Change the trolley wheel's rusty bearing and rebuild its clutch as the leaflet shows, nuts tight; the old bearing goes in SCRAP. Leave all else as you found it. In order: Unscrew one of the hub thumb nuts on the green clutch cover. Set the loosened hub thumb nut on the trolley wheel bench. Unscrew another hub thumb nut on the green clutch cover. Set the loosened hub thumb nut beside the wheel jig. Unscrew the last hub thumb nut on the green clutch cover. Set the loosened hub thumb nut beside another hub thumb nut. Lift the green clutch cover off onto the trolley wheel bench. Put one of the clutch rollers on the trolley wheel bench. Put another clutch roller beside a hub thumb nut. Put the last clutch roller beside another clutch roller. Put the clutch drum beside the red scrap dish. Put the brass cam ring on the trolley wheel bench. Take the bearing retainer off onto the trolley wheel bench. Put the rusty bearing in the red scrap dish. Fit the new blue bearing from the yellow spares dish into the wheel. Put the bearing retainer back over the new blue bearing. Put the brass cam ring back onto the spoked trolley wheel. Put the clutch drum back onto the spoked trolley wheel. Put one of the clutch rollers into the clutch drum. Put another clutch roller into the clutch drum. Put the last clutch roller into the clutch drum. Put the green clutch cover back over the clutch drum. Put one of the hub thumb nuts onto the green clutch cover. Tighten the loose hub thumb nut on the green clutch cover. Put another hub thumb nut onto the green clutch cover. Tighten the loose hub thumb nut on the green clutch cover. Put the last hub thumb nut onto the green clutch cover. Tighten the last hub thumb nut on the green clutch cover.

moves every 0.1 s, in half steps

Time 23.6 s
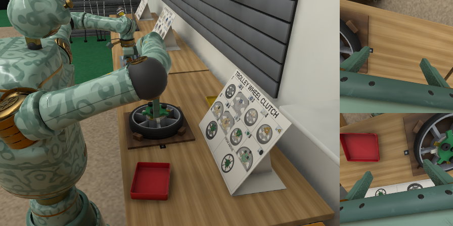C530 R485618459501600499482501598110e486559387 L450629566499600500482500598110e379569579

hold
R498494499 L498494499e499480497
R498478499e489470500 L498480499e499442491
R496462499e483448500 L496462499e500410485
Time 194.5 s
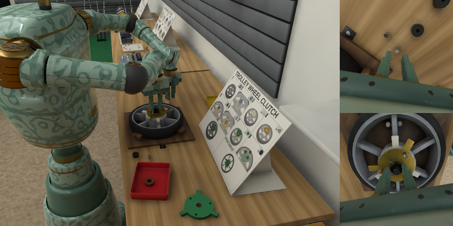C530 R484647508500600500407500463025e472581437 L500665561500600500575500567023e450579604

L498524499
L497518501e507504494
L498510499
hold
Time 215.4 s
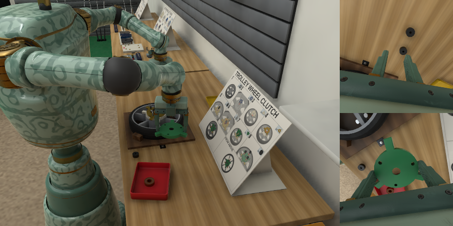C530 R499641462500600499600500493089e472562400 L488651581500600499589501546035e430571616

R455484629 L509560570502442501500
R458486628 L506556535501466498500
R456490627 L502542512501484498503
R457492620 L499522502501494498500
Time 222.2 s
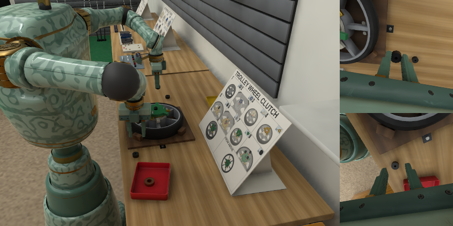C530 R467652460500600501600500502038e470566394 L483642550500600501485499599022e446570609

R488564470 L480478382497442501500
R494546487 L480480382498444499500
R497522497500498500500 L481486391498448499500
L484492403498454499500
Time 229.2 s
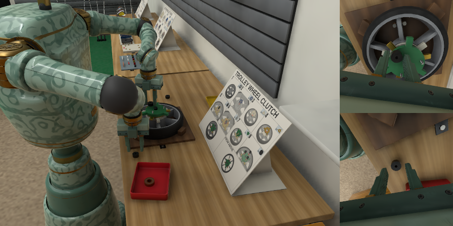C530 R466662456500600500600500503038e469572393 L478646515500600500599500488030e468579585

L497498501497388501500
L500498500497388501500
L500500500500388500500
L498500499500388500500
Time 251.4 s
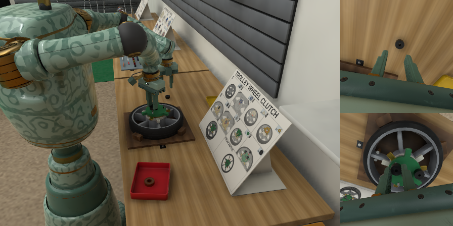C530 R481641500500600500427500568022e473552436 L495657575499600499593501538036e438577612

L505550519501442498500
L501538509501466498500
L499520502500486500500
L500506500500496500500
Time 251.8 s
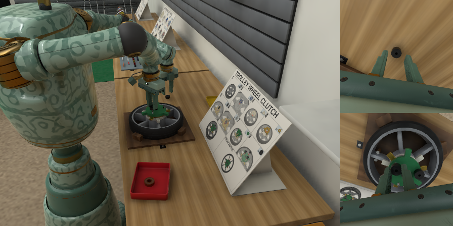C530 R481641500500600500427500568022e473552436 L495664577500600500582500557036e439580611

hold
hold
R499502497 L498498499
R500506496
R499510497
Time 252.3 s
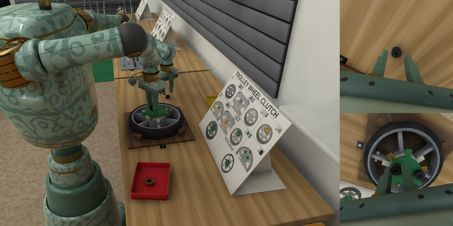C530 R481641499500600500427500568022e473552436 L495664577500600500582500558036e439580611

R498512499
R500514500
R500512500
R500506500
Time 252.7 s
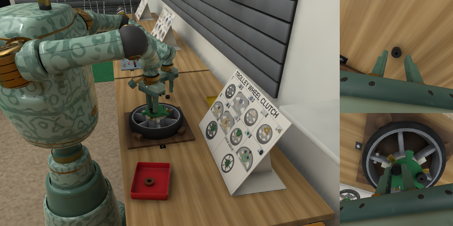C530 R481644499500600500427500568022e473554436 L495664577500600500582500557036e439580611

hold
hold
R500504500500544500500
R500504500500590500500
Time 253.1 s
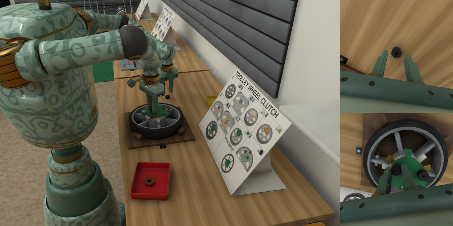C530 R481644499500600500443500582022e473554436 L495664577500600500582500557036e439580611

R500504500500608500500
R500504500499610502500
R501504498499608502500
R501504498499608502500
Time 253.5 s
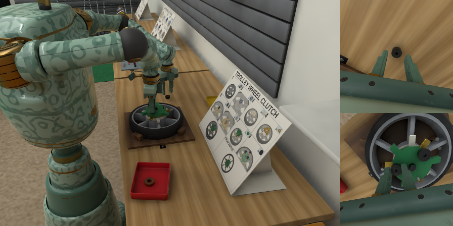C530 R481644499500600500520500598022e473555436 L495664577500600500582500557036e439580611

R501504498500610500500
R501504498500610500500
R501504498499610502500
R501504498499610502500
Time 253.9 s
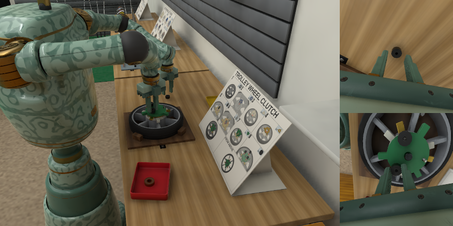C530 R481644499500600500585500553022e474557434 L495664577500600500582500557036e439580611

R501504498499608502500
R501504498499610502500
R501504498499610502500
R501504498499610502500
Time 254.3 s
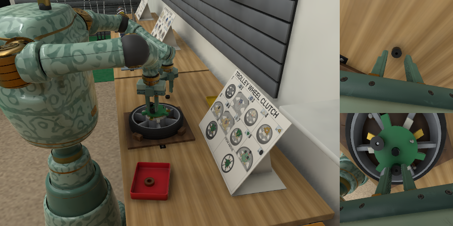C530 R481644499500600500597500476022e474559433 L495664577500600500582500557036e439580611

R501504498499610502500
R501504498499610502500
R501504498499610502500
R501504498499610502500
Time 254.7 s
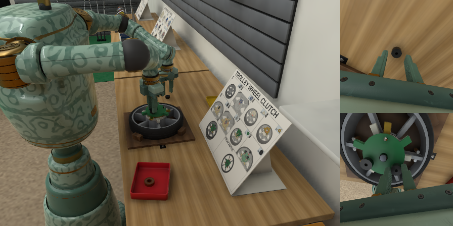C530 R481644499500600500550500413022e474562432 L495664577500600500582500557036e439580611

R501504498499610502500
R501504498499610502500e501528492
R501504498499610502500
R501506498499610502500
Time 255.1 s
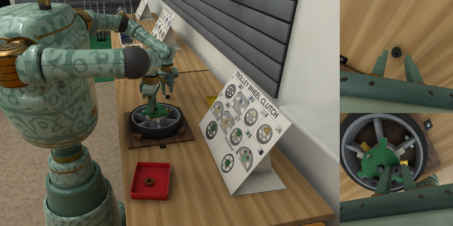C530 R481644499500600500472500404022e474566431 L495664577500600500582500557036e439580611

R501506498499610502500
R501506498499610502500
R501506498499610502500
R501506498499610502500
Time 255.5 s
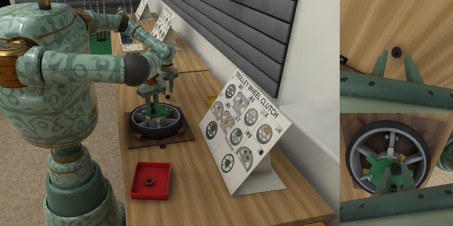C530 R481644499500600500411501454022e474571429 L495664577500600500582500557036e439580611

R499506497499610502500
R499506497499602502510
R499506497499564502508
R501506498499526502500
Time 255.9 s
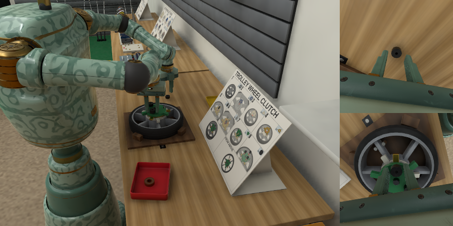C530 R481645499500600500401500511030e474576428 L495664577500600500582500557036e439580611

hold
R498498499500492500500
R498498499500452500500
R500498500500412500500
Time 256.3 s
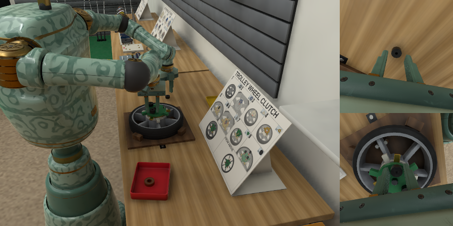C530 R481645499500600500401500488030e474575428 L495664577500600500582500557036e439580611

R500498500500392500500
R498498499502388501500
R498498499502388501500
R500498500501388498500
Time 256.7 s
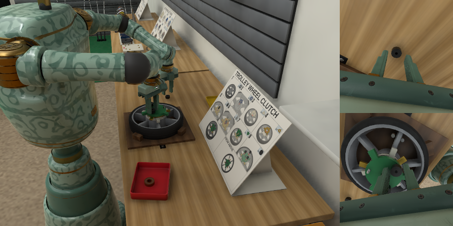C530 R481645499500600500442500419030e474569430 L495664577500600500582500557036e439580611

R500500500501388498500
R500498500500388500500
R498498499500388500500
R498498499503388499500
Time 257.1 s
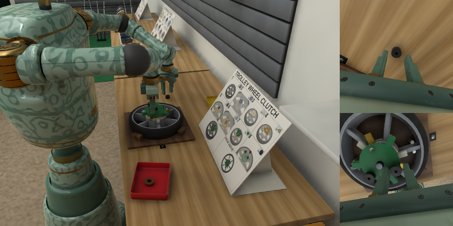C530 R480645499500600500521500402030e474565431 L495664577500600500582500557036e439580611

R500498500502388501500
R500498500500388500500
R499500502501390498500
R500498500503388499500
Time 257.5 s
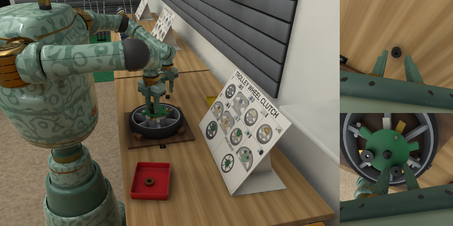C530 R481645499500600500587500450030e474561433 L495664577500600500582500557036e439580611

R498498499500388500500
R498498499500388500500
R500500500500388500500
R500500500502388501500
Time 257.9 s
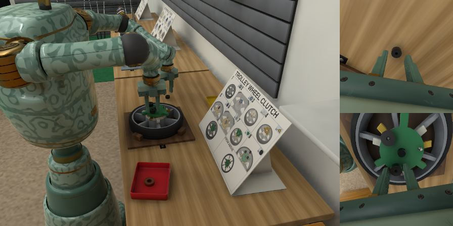C530 R481645499500600500595500531030e474558434 L495664577500600500582500557036e439580611

R500498500502388501500
R498498499501388498500
R498498499501388498500
R498498499500388500500
